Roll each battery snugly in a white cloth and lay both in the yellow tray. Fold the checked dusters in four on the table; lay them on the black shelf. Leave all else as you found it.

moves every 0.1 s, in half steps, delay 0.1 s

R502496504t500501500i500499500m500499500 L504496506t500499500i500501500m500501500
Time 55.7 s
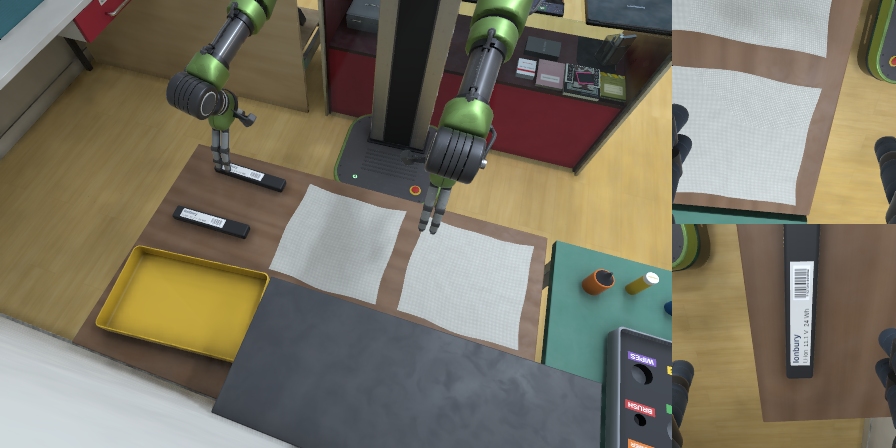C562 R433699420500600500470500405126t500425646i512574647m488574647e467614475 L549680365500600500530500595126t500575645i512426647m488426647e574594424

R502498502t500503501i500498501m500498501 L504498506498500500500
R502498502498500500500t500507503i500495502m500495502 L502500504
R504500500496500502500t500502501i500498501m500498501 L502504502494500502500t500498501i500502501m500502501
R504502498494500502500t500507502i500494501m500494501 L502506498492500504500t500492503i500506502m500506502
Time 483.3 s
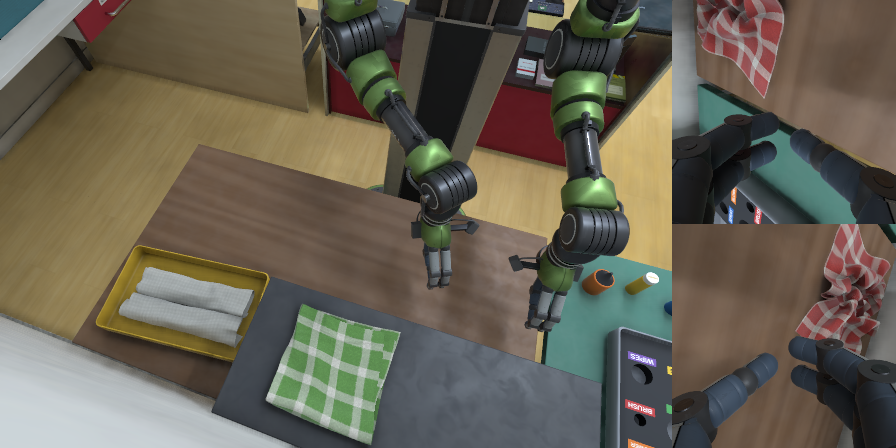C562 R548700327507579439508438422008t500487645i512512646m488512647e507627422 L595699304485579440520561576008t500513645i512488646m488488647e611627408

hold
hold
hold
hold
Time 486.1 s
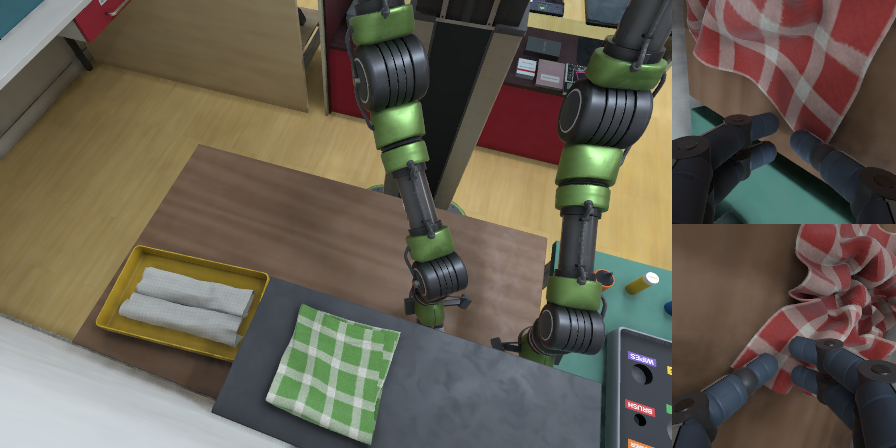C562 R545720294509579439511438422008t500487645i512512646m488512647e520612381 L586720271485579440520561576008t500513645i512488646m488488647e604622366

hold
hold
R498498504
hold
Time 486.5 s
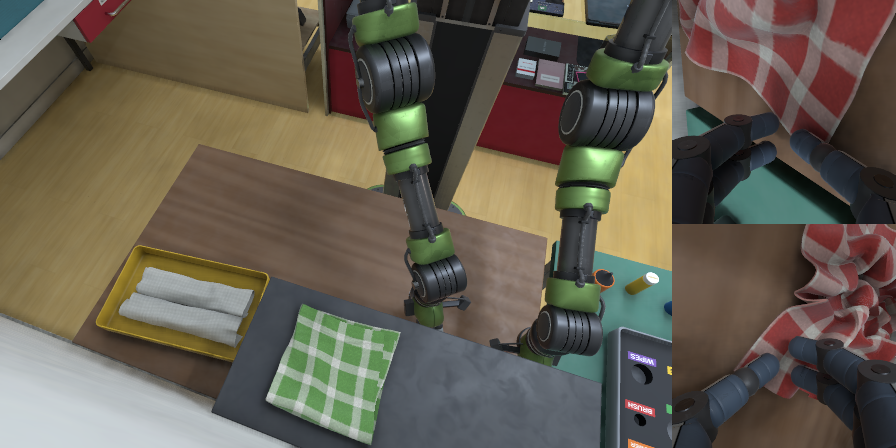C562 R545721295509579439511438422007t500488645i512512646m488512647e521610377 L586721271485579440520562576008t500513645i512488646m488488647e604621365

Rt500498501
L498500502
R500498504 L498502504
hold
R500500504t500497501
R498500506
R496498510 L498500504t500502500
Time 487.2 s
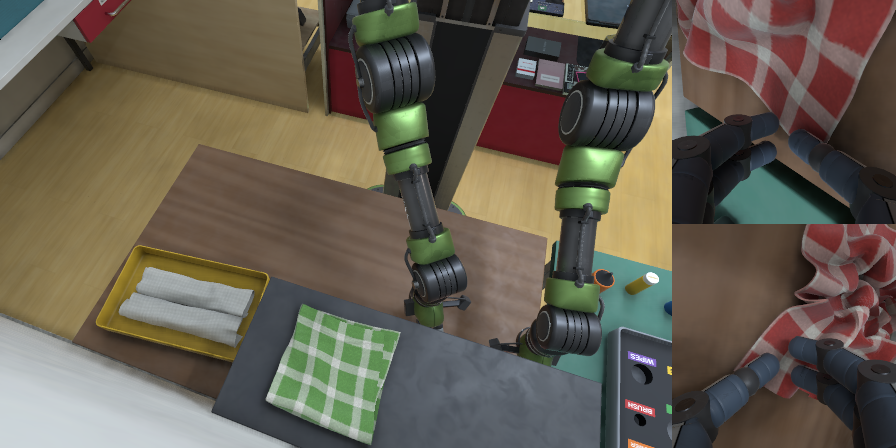C562 R545721295509579439511439422007t500488645i512512646m488512647e521609377 L586721272485579440520562576007t500512645i512488646m488488647e604621364

R490498516 L496500510t500502501
R480498522t500496501 L492500516
R471500529 L488498524t500503501
R461500535 L487498530
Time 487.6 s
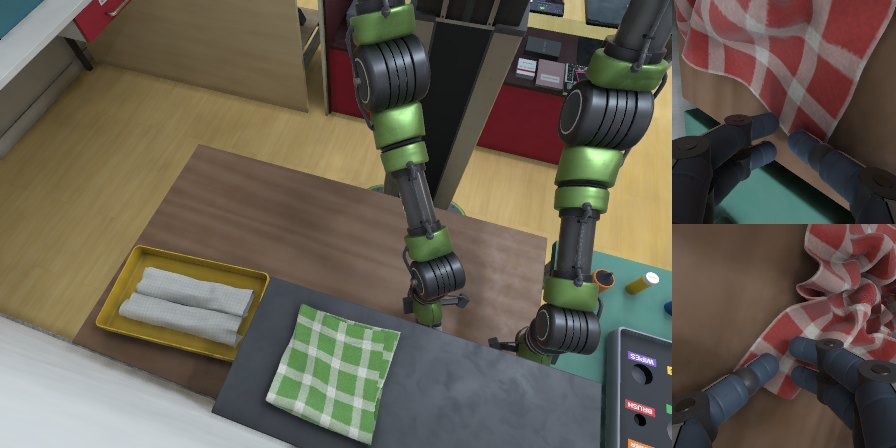C562 R544721296509579439511439422008t500487645i512512646m488512647e520612381 L585722272485579440520562576006t500511645i512488646m488488647e604622365

R455500539 L485498534t500504501
R451500541 L483500538
R449500543 L481500538
R447500543 L481500540t500504501
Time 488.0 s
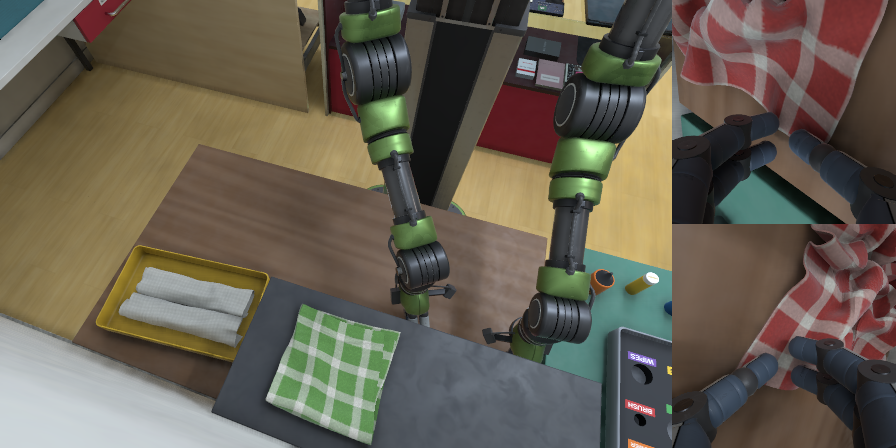C562 R538721301509579439511439422008t500487645i512512646m488512647e515619391 L583721277485579440520561576007t500512645i512488646m488488647e604623371

R449500543 L481500540
R453500541 L483500540t500504502
R457502541 L483500538
R459502539t500497501 L483500538
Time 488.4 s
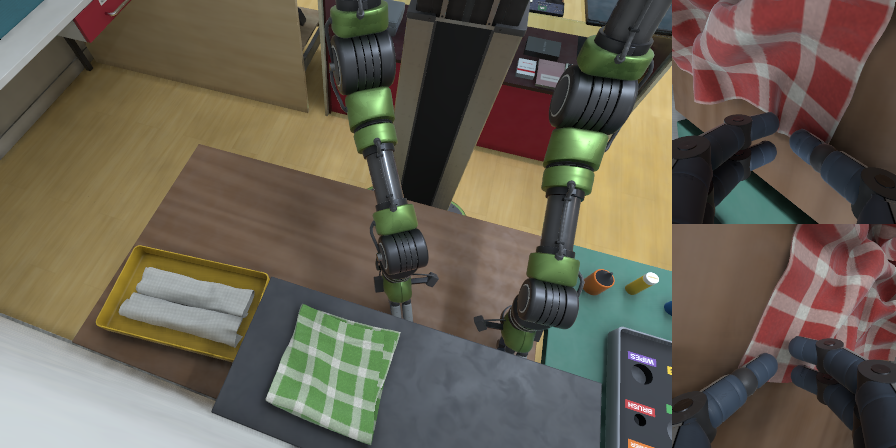C562 R530721308509579439511439422009t500486645i512512646m488512647e510623401 L580721283485579440520562576008t500513645i512488646m488488647e604625377

R459502539 L481500538
R461500539 L481502540
R461500541 L479500540t500504501
R461500541 L479500542
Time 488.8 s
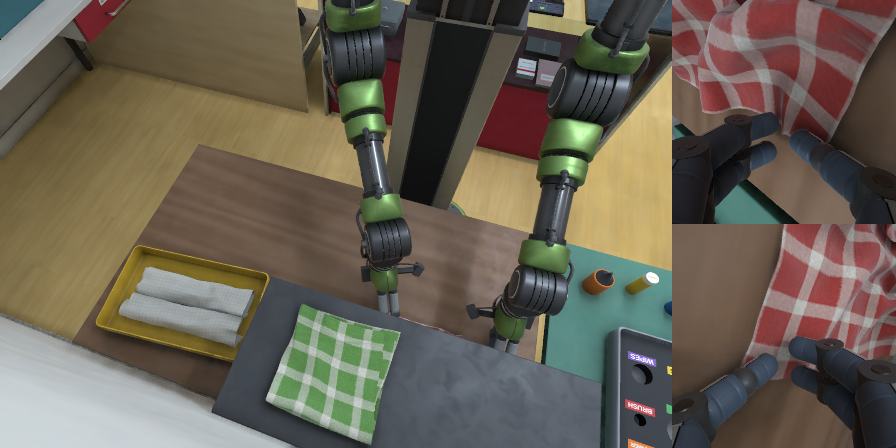C562 R523721314509579439511438422008t500487645i512512646m488512647e507625409 L577721289485579440520562576008t500513646i512488646m488488647e605626382

R463500541t500497502 L479500544
R465500541 L481502546t500504501
R469502541 L483502546
R471502541 L483500546
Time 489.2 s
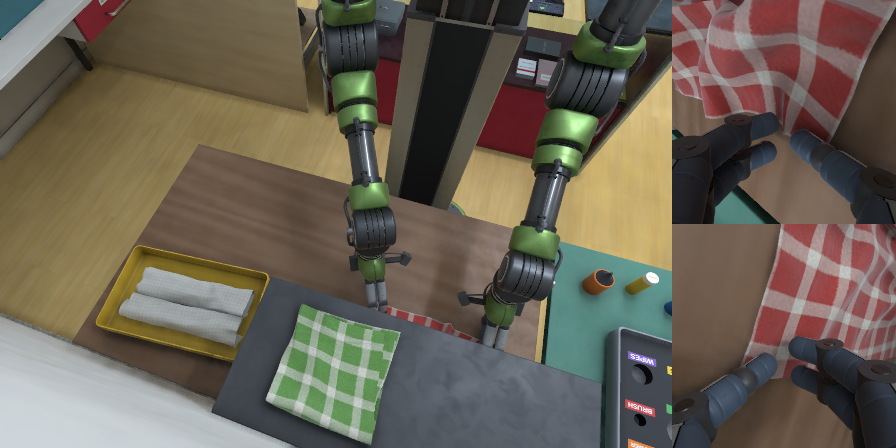C562 R517721320509579439511438422008t500487646i512512646m488512647e505626416 L574721296485579440520562576008t500513645i512488646m488488647e606627388

R473502542t500497501 L485500546500500502500
R477502544 L487500548
R479500546 L489500548
R483502548t500497500 L491502552
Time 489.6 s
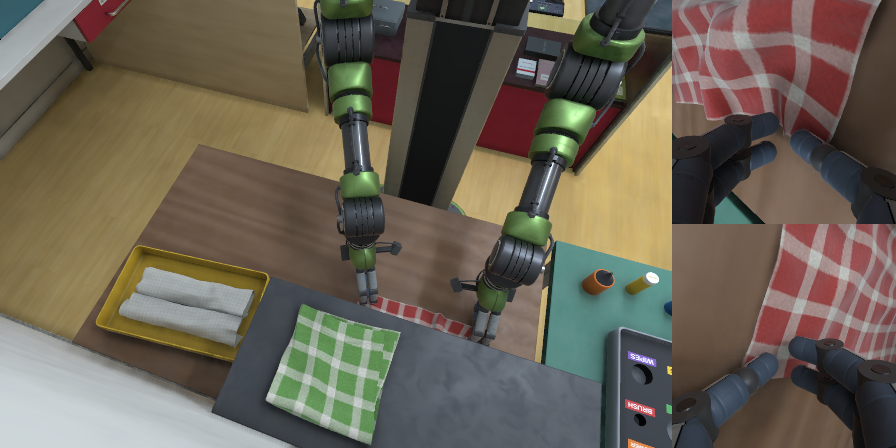C562 R513721326509579439511438422008t500487646i512512646m488512647e504627423 L571721303484579440520562576008t500513645i512488646m488488647e608627393

R485500548 L493500550
R489500544 L495502548
R491500538t500497501 L497500540
R495500530t500497501 L497502532
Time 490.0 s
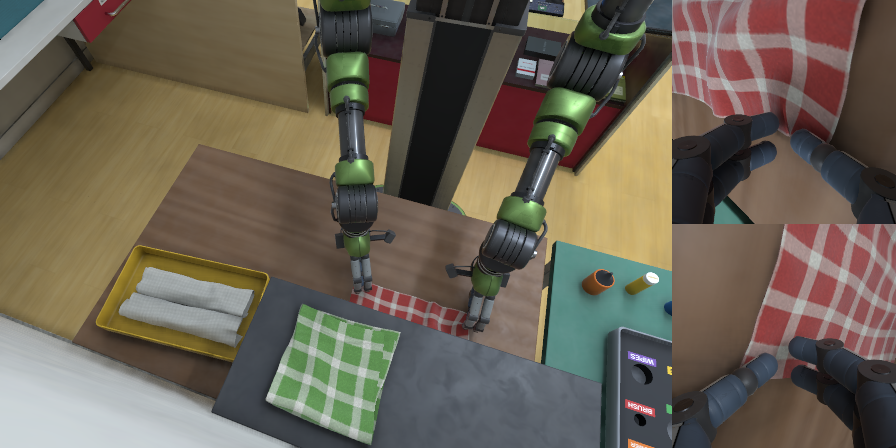C562 R510721333509579439511439422008t500487645i512512646m488512647e504627430 L570721311484579440520562576008t500513645i512488646m488488647e611627399

R496502522 L498500522
hold
hold
hold
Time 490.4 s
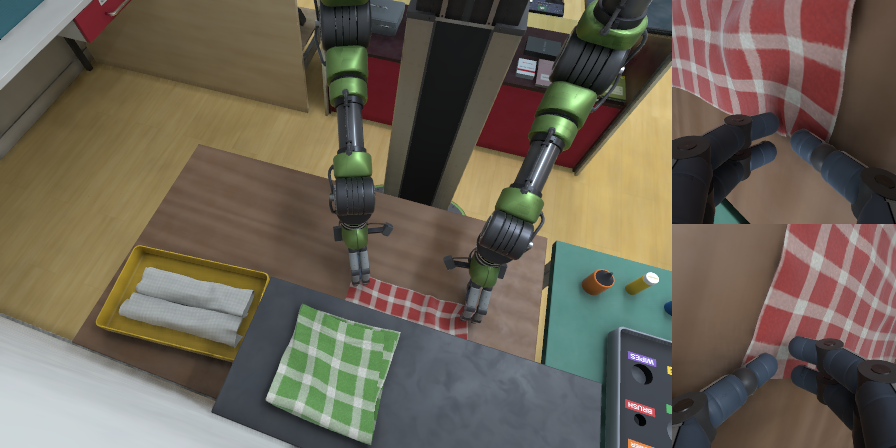C562 R510721337509579439511438422008t500487645i512512646m488512647e504627434 L570721315484579440520562576008t500513645i512488646m488488647e612627402

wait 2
R502500510 L502502508500498500500
R502502518 L504502516500496500500
R504502528 L506502526500494500500t500503502
R507502538 L511502536500490500500
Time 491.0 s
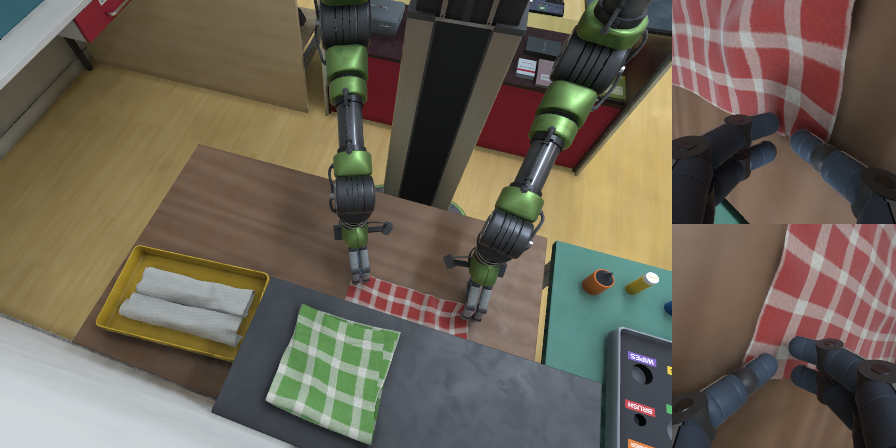C562 R510721338509579439511438422008t500487645i512512646m488512647e504627435 L570721316485579440519562576008t500513645i512488646m488488647e613627403

R509502548 L515502546500488500500
R509502556 L517502554500486500500
R509502560500502500500 L517502558500486500500
R511502562t500496502 L517502558500484500500t500505501
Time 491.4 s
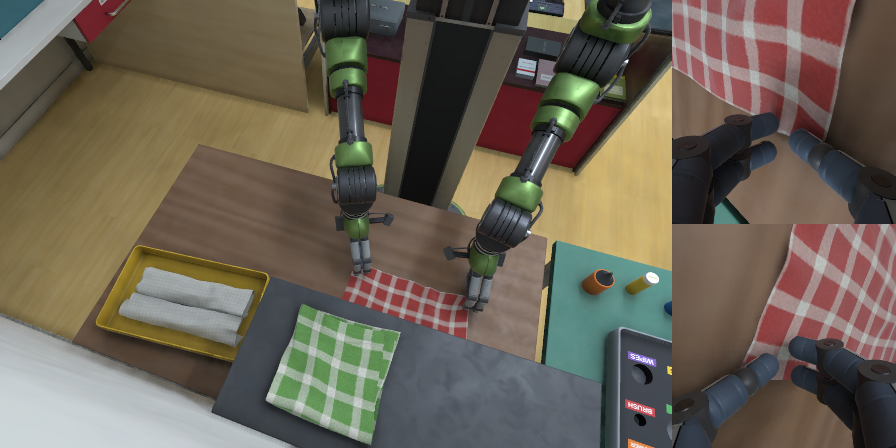C562 R511721344509579439511439422008t500488645i512512646m488512647e503626441 L572721322488579439514562577007t500512646i512488646m488488647e616626407

R511502562 L519502558500484500500
R511502560500502500500t500495502 L517502558500484500500
R511502562 L517502560500484500500t500506501
R513502562500502500500 L517502560500486500500
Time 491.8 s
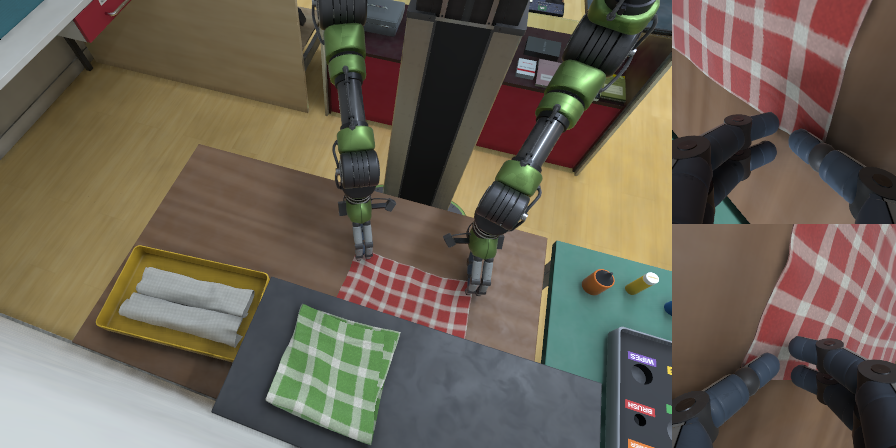C562 R512721354508579439510438422007t500488645i512512646m488512647e502625449 L575721331494579439508562578007t500512645i512488646m488488647e621625413

R513502562 L515502560500486500500
R513502560500502500500t500494502 L515502560500488500500
R513502560 L515502560500490500500
R513502560500502500500 L517502560500492500500t500505502
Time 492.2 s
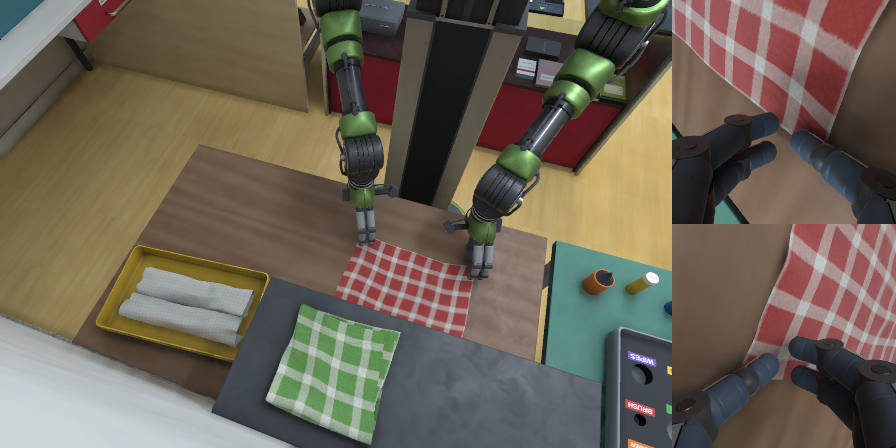C562 R514721364507579439509438422007t500488645i512512646m488512647e499623457 L577721341499579438501562579008t500513645i512488646m488488647e628623417

R515502560 L517502560500494500500
R515502560500502500500t500494501 L517502558500494500500
R513502556 L515502554
R511502550t500493501 L513502548
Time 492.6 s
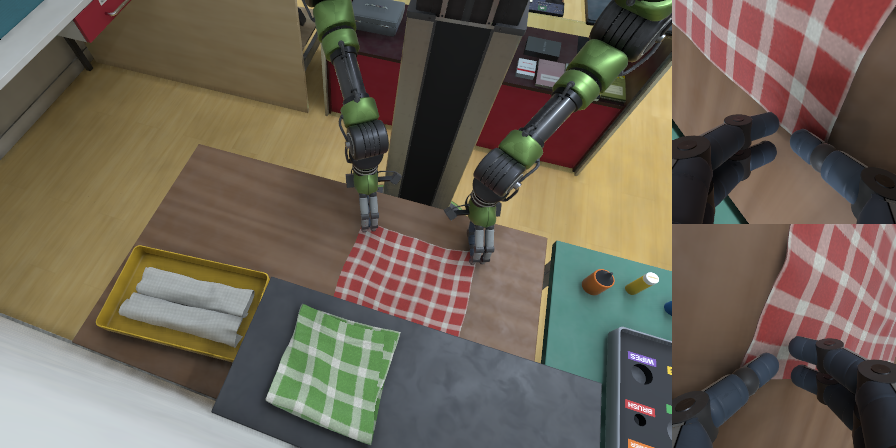C562 R517721373506579439509438422008t500487645i512512646m488512647e493620463 L580721350501578438498562578008t500513645i512488646m488488647e635621418

R511502540500502498500t500494502 L511502540502498500500
R509502530t500494502 L509502530
L506502518
Lt500505502
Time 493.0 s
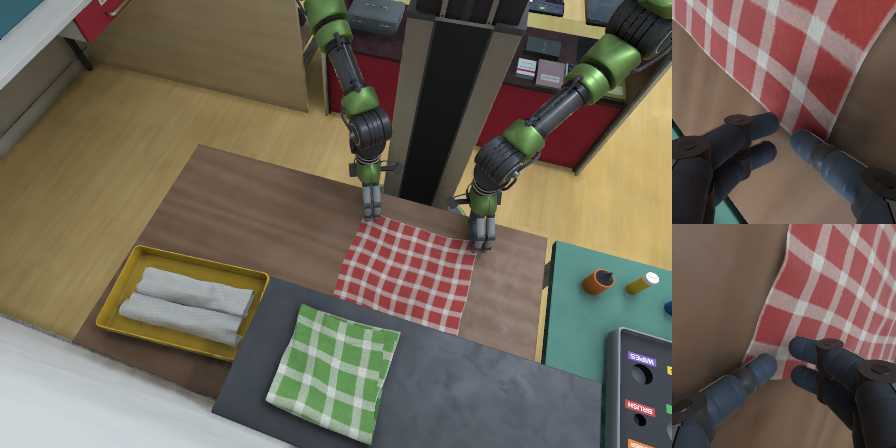C562 R519721380506579438508438422009t500486645i512512646m488512647e488618466 L582721357502579438497562579008t500513645i512488646m488488647e641619418

hold
R500504502
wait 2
R500496502502500502500m500501500 L500496502
R500490502504502502500t500493502i500502500m500502500 L500490502504502500500t500507501i500498500m500498500
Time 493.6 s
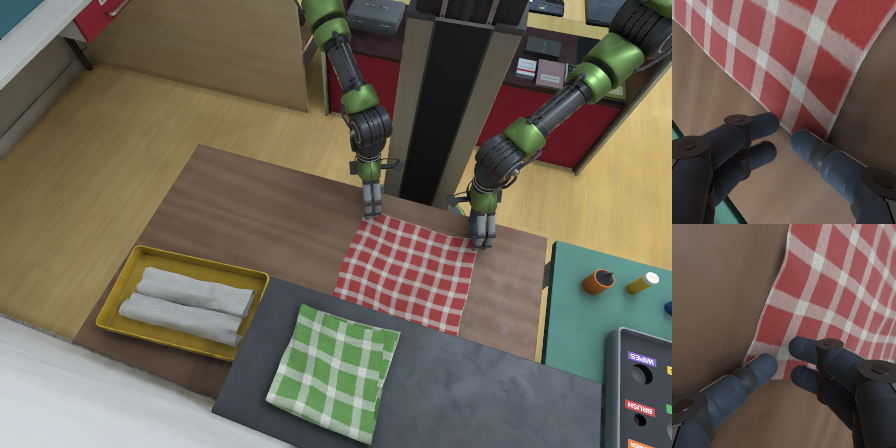C562 R519721381506579439507438422008t500487645i512512646m488512647e487618466 L582721358502579439497561579008t500513646i512488646m488488647e642619417

R500480500508504502500t500493502 L500480500508504500500
R502474498510506500500t500492502i500504500m500503500 L500474498512506500500t500507500i500496500m500496500
R502476498516508502500t500497500i500503500m500503500 L498478498516508500500t500502499
R502484496520512502500t500500499i500504500m500505500 L494484500520510500500i500496500m500496500
